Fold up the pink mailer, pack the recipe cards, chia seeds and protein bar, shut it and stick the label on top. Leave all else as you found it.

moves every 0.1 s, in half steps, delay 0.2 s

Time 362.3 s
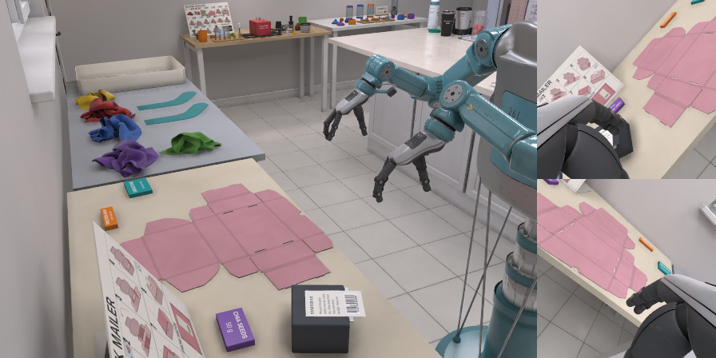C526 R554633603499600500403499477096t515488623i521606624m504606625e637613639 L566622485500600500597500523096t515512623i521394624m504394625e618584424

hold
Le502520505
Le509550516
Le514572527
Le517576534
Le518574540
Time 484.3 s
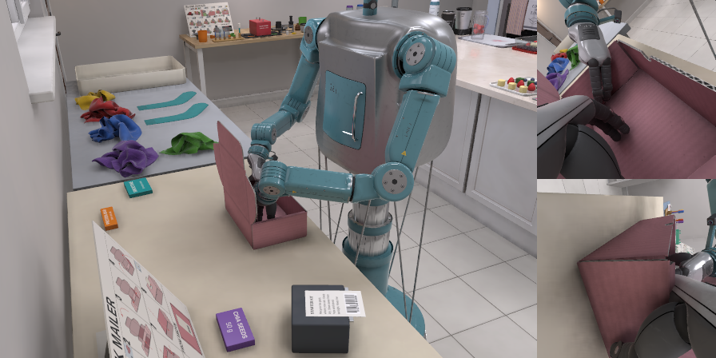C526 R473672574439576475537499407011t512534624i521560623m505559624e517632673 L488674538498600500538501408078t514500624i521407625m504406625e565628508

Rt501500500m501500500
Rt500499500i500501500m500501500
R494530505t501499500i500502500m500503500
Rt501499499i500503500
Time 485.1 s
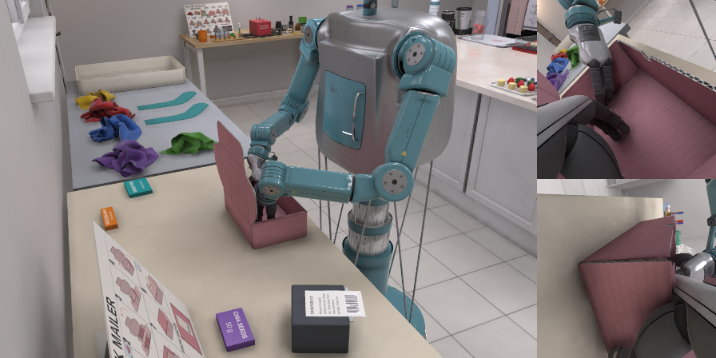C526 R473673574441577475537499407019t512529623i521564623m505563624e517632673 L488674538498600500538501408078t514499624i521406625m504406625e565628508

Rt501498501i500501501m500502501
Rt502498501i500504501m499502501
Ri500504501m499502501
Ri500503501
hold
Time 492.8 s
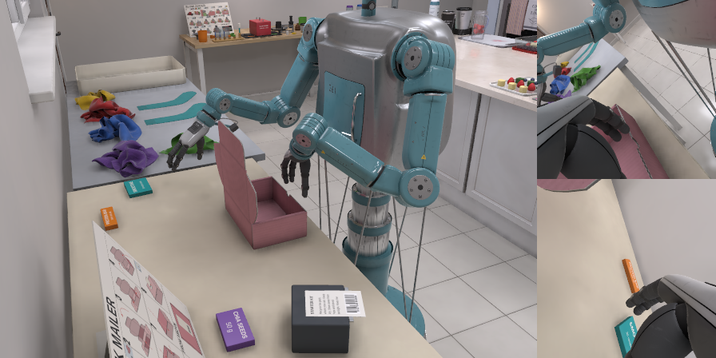C526 R424654607470594517435493425096t515490623i521604625m504604625e506632660 L512647547500600500538500408078t515499625i521406625m504406626e579630503

R407502489497538488500
R413502491496534491500
R443502495498522495500
hold
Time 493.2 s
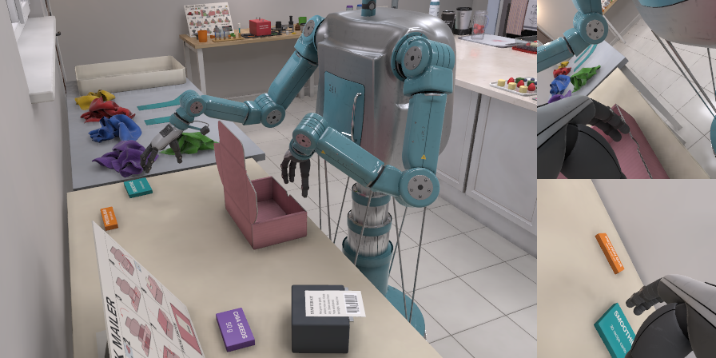C526 R405654605484597521417498445096t515490623i521604625m504604625e492624645 L512647547500600500538500408078t515499625i521406625m504406626e579630503

hold
R500500500
hold
hold
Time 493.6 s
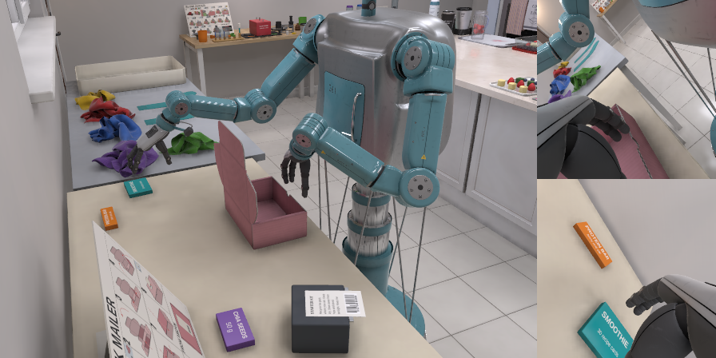C526 R398655604489597521412500453096t515490623i521604625m504604625e486619640 L512647547500600500538500408078t515499625i521406625m504406626e579630503

hold
hold
R502500504
hold
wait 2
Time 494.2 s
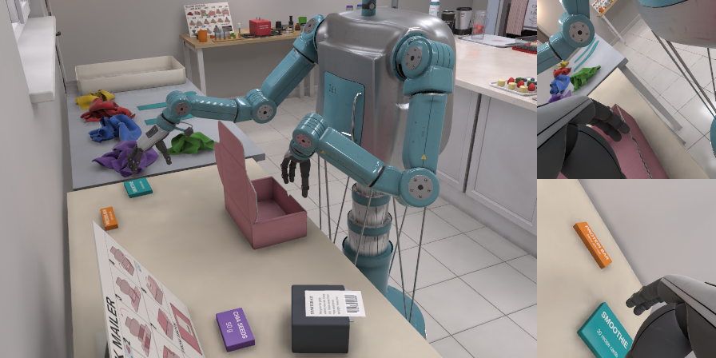C526 R398655604488597521412500453096t515490623i521604625m504604625e486620640 L512647547500600500538500408078t515499625i521406625m504406626e579630503

B501500499
B510500495
B525500489
R497504497 B538500483
B543500481
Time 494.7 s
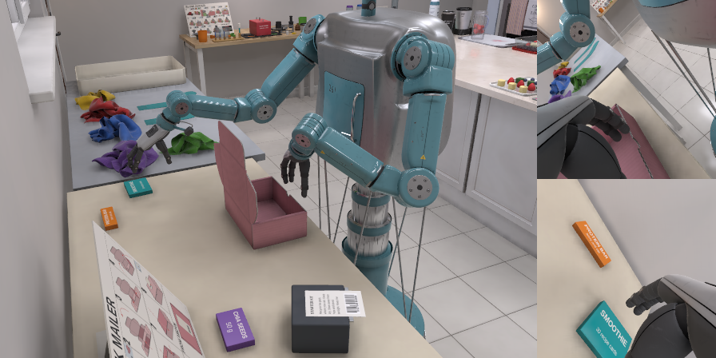C526 R397654605488597521411499454096t515490623i521604625m504604625e486620640 L511647547499600500538500407078t515499625i521406625m504406626e577630502

B536500484
B520500491
hold
hold
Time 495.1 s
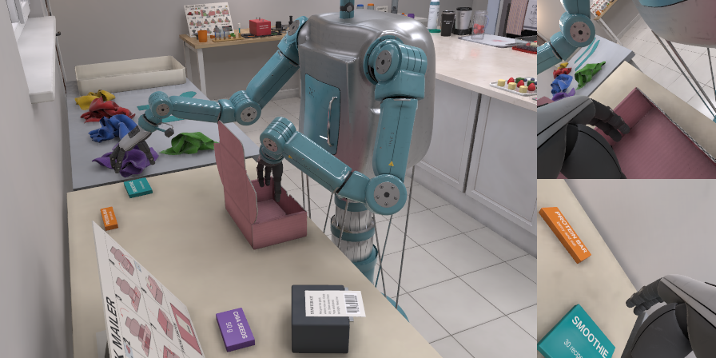C526 R384655607490597522409500458096t515490623i521604625m504604625e473620638 L494648543500600500533500406078t515499625i521406625m504406626e557630495

hold
hold
hold
hold
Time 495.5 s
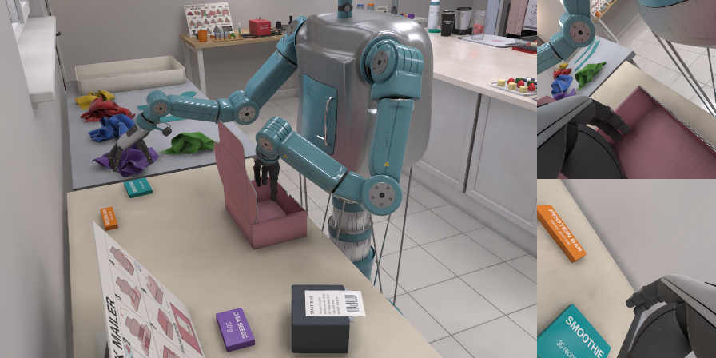C526 R382654607490597522409500458096t515490623i521604625m504604625e472620638 L492647543500600500532501405078t515499625i521406625m504406626e556630495

R500506500
R498538501
R499570503
R500582504502498499500
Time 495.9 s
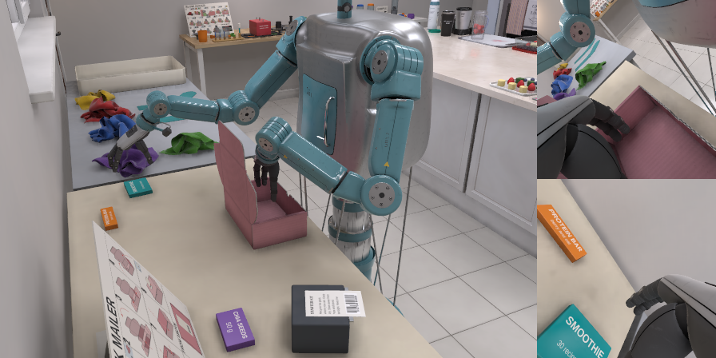C526 R382655607490597522409500458096t515490623i521604625m504604625e472620638 L492647543500600500533501405078t515499625i521406625m504406626e556630495

R501572502t500506501i500494501m500497500
R500554500t500509501i500492501m500495500
R501536502m500495500
R501518502t500505500i500495500m500495500e499498507
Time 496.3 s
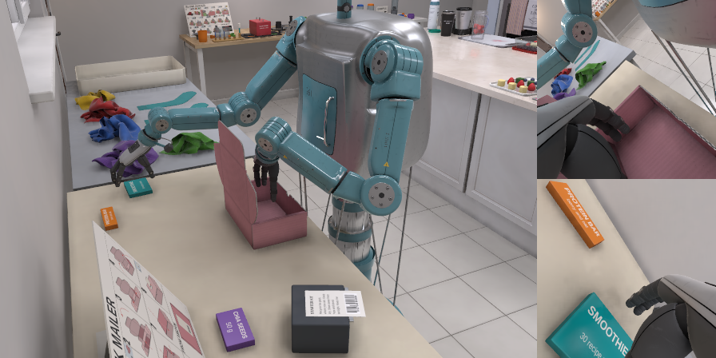C526 R381668608490597522409500458096t515490623i521604625m504604625e473621637 L492647543500600500533500405078t515499625i521406625m504406626e556630495

Rt500505500i500496500m500495500
Rt500505500i500495500m500495500
Rt500506500i500495500m500495500
Rt500505500i500495500m500495500
